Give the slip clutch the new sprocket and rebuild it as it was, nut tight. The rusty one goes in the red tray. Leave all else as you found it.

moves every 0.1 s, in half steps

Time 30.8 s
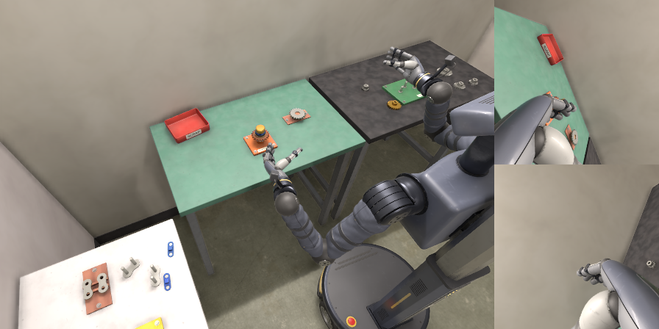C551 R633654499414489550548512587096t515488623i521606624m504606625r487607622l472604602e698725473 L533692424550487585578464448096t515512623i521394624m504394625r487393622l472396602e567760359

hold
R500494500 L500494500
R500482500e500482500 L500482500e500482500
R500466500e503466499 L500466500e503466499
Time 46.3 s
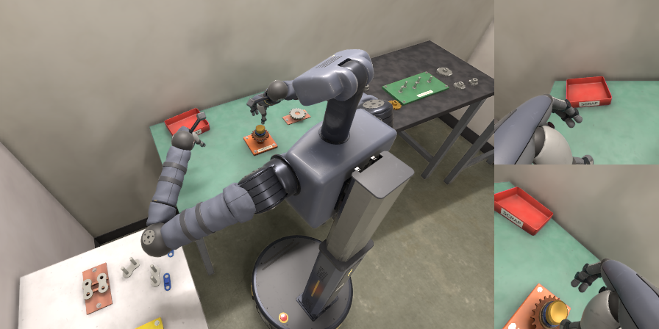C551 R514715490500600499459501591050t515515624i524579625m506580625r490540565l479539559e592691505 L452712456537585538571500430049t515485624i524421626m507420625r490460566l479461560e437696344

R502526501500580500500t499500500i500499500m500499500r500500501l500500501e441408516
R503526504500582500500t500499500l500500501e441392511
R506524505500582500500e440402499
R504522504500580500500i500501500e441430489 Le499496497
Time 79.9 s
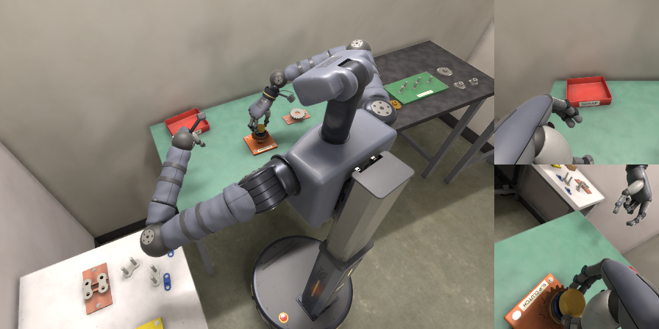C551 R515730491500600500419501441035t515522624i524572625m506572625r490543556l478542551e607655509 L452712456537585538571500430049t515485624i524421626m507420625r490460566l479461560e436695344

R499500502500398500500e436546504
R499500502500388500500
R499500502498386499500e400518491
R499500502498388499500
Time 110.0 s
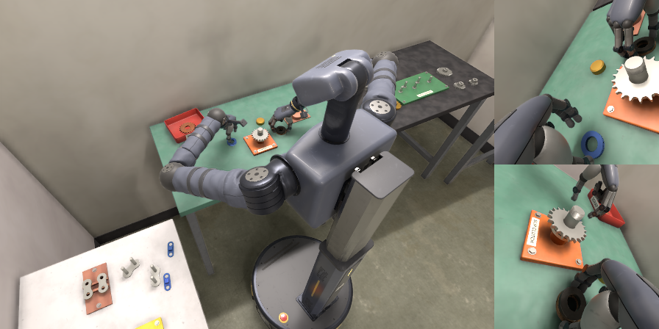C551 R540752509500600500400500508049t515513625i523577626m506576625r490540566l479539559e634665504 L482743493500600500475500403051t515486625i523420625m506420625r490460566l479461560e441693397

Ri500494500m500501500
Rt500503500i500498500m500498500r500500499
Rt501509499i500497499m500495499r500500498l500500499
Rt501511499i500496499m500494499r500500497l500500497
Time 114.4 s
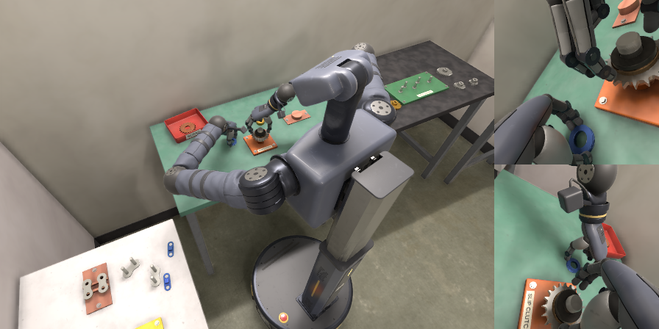C551 R514733491500600500400500508059t515510624i524583625m506584625r490541563l478540557e612658509 L482752493500600500475500403039t515480624i523427625m506426625r491459558l479461553e443698397

R500454504t500504500i500496500m500496500r500500503l501499503 Lr499499498l500499499
R502456532i500497500m500498500r500500502l501499502 L501492498
R504464564t500503500i500497500m500497500 L501478498
R506480592t500503500i500498500m500498500 L501444503r500498499l500499499
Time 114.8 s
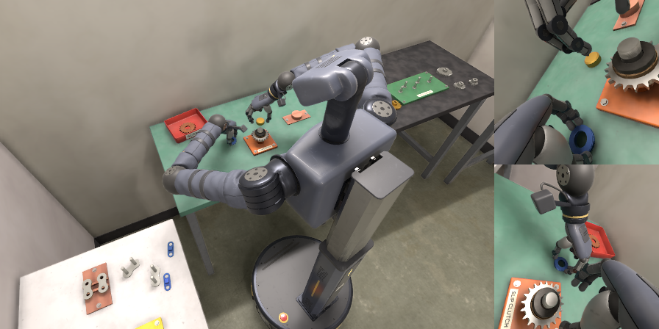C551 R515725498500600500400500508053t515513625i524580625m506581625r490540566l479539559e614652508 L482750493500600500475500403039t515480624i523427625m506426625r490459557l479460552e443697397

R508496606t500507499i500496500m500496499r500500498l500500498 L505412503
R508512606t500502500i500499500m500499500r499500500l500499500 L522396500e488450516
R508528597t500499500i500501500r500500501l500500501 L545400495
R505554572 L575428492
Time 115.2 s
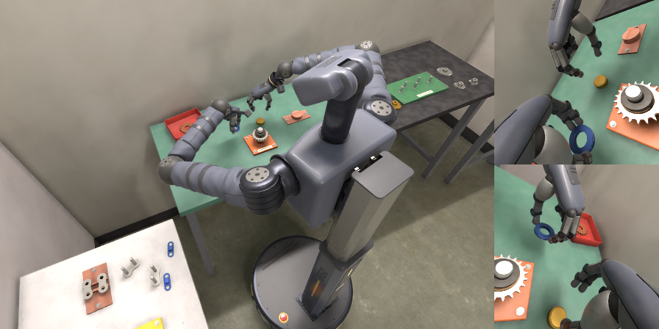C551 R516727520500600500400500508048t515516624i524579625m506579625r490540565l479539559e616656508 L487730493500600501475501403039t515480624i523427625m506426625r490457556l478459551e441688400

R502574541i500501500e479538505 L598458491
R501568516 L606482492
R501546503 L602496492
R501524498 L580508492
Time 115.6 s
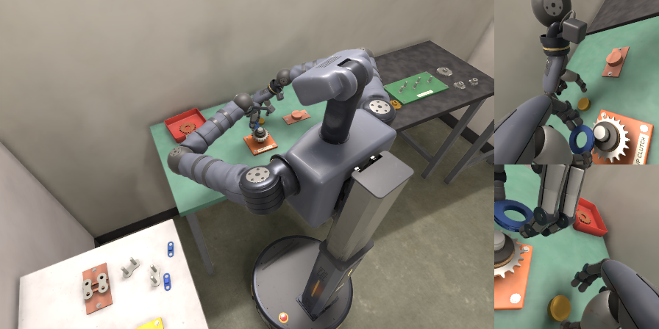C551 R516741526500600500400500508050t515514624i524580625m506579625r490540566l479539560e613663509 L508725492500600500475500403039t515480624i523427625m506426625r490457556l478459551e447688410

R499506497500502500500 L549512495
R498500499 L521508497
hold
hold
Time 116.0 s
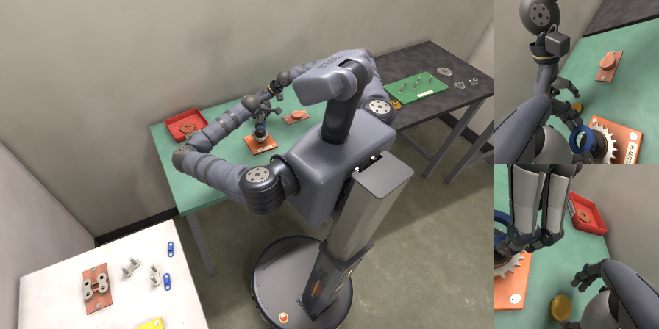C551 R516742526500600500400500509050t515514624i524580625m506579625r490540566l479539560e612664509 L515727491500600500475500403039t515480624i523427625m506426625r490457556l478459551e450689413

R501500498
R501502498t500501500 L500502500
R501514498t500505500i500498500m500498500r500500499l500500499 L501510498
R501528498t500502500l501500500 L499518497501500503500
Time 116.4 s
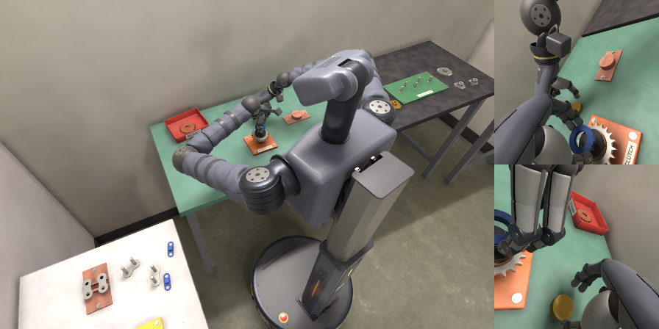C551 R517744525500600500400500509047t515517624i524579625m506579625r490540566l479539559e612664509 L515728491500600500475500403039t515480624i523427625m506426625r490457556l478459551e450690412

R500538500t500504500i500498500m500498500l500500499 L499520497
R500538500t500499500l500500501 L500520500
R500530500 L500520500
R502520501t500503500i500496500m500496500r500500501 L500518500t500493499i500504499m500504499l500499500
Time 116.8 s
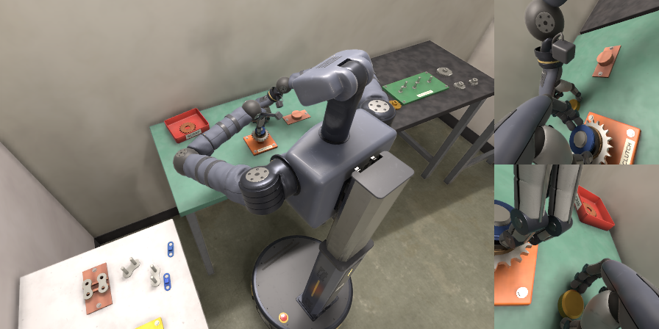C551 R517751525500600499400500509046t515517624i524577625m506577625r490540566l479539560e611668509 L515732491499600501475500403039t516481624i523427625m506426625r490457556l478459551e450692412

Rt500505500i500495500m500495500 Lt500498500i500501500m500501500l500499500e500498500
R500502500500498500500i500495500m500495500 L500504500t500501500i500499500m500499500l500501500
Rt500504500i500495500m500495500l500500499 L500500500t500502500i500497500m500497500l500501500
Rt500501500i500499500m500499500 Lt500503500i500496500m500496500
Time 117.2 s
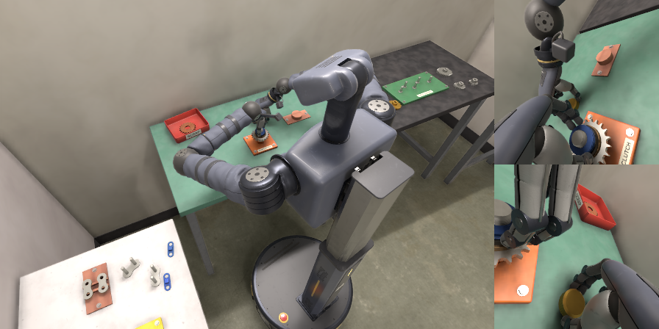C551 R517752525500600500400500508038t515520625i524573625m506573626r490540566l479539560e610669509 L515733491499600501475500403042t516482625i524425625m506425626r490457556l478459551e450692412

Rt500506499i500498500m500498499r500500498 Lt500504500i500495500m500495500
Rt501510498i499497499m500497498r500500497l501500497 Li500497500r500501501l501500501
Lr500500503l501502503
Ri499495499m500495499r500500497 Lt499501500r500501504l501501505
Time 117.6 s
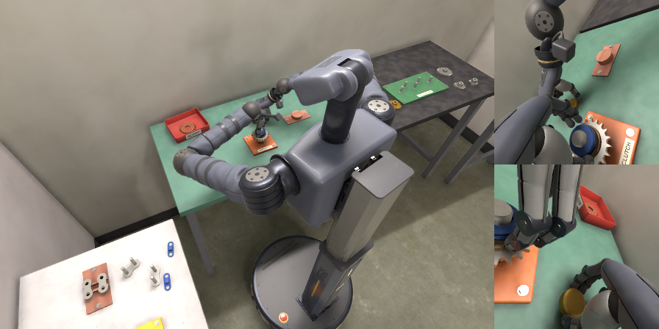C551 R517752525500600500400500508037t515521624i524573625m506573625r491540564l479539557e610669509 L515733491499600501475500403050t516486625i524421625m506420626r490458558l478460553e450692412

Rt501511498i500494499m500494499r500500497l501500498 L500496500r500502507
Rt501517496i499491498m500491498l500500498 L500480500r500501504l500500502
R500498500t501520495i499490498m500490497r500500497l500500498 L501458498500498500500t500504500i500496500m500496500r500499503l500500502
R500492500l500500498 L497432496502490496500t500512500i500487500m500488500r500500502
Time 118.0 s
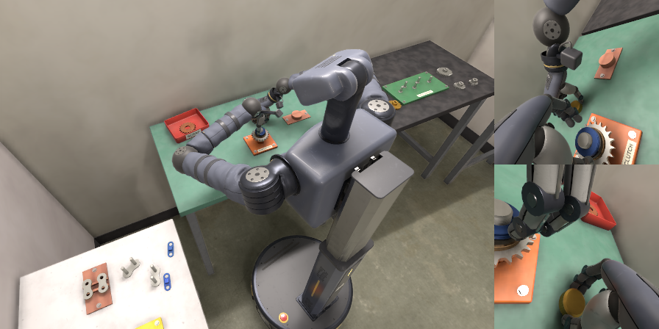C551 R517752525500600499400500508035t515522624i524572625m507572625r491540560l479539555e610669509 L515727491499600501476501403054t515488625i524419625m506418626r490458563l478461557e450690412

R500480500502496501500i499490498m499490497r499500497l500501498 L491414496503484490500t500520500i500479500m500480500r500501503
R498454499502474501500l500501498e514506498 L476420486503478486500t500522499i500480500m500478500l501500502
R499432497500452500500e513524497 L458436477503472484500e470480470
R499418493498434499500r500501498l500501498e498520499 L443454467504468482500i500493498e461490447
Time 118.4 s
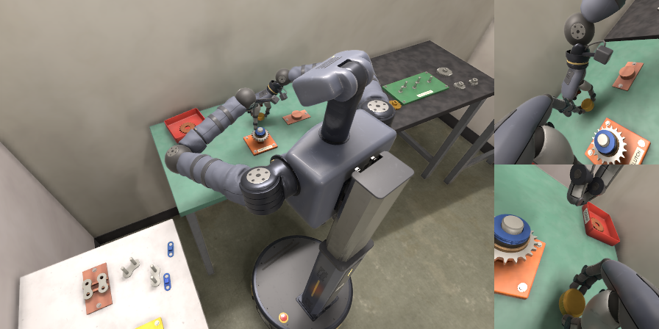C551 R517741525500600500401500484035t515522624i524572625m506572625r490540558l478540553e613671509 L509711487509599505495505400096t515511623i524397625m507395626r490460566l479461559e445685409

R498414481500420500500e474502503 L423474457505464480500i500497499l500500501e452502421
R497424470500410500500e454496504 L406492447504460478500
R495446464500406500500r500502499l500501499e436494504 L399498443505460476500
R496466462500406500500e423496502 L399500443507460477500
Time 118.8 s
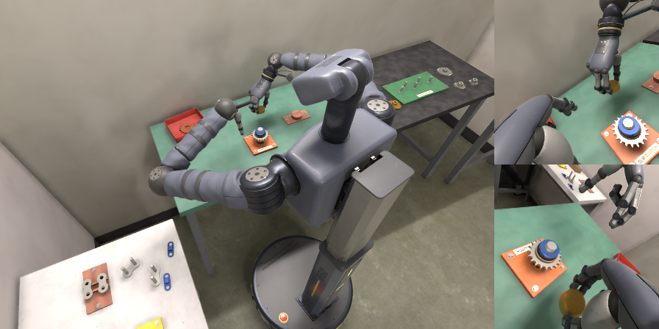C551 R516728520500600500426500433035t515522624i524572625m506572625r490541556l478541551e604671509 L492709478522597513521508403096t515512623i524394624m507394626r490460566l479461559e435686389

R498478463500406500500e420494499 L401504442506462478500
R499484462499406497500e414496493 L403502443504462478500
R497490456501406498500e416490490 L403502443504460478500
R496494449501406498500e427482486 L402500445506460478500
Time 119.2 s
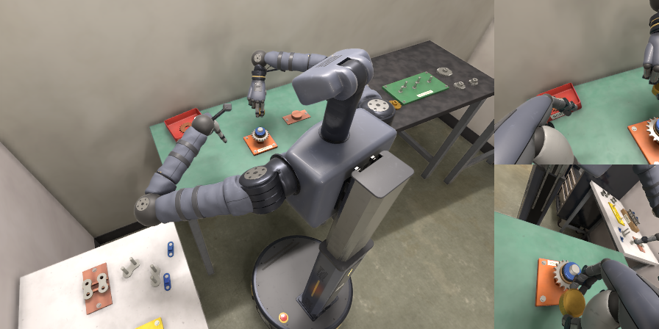C551 R516724510499600500496500400035t515522624i524572625m506572625r490543556l478542551e588670508 L468709465533590527553505416096t515512623i524394624m507394626r490460566l479461559e431686363

R497496447501408498500e432486484 L408502446506462478500
R497498447501408498500e437490482 L423504453505468480500
R499498448501406498500e440484482 L448506470504478488500
R500500451501408498500e444466482 L472510484501486494500
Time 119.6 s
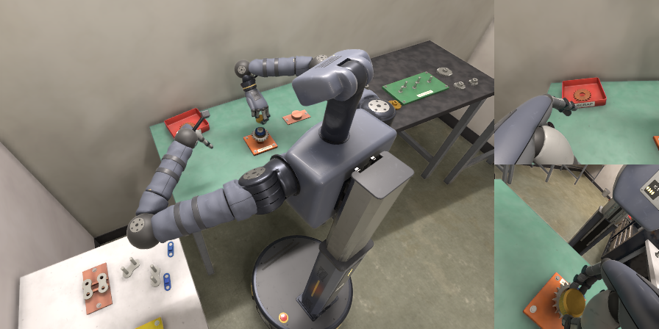C551 R515724499500600500561500421035t515522624i524572625m506572625r490543556l478542551e574667505 L454710457537585537570501429096t515512623i524394624m506394626r490460566l479461559e432682344

R497500456500410500500e448448479 L487506494
R498504463500420500500e456458481
R499508470498442499500e471482486
R501510480498466499500e484494492
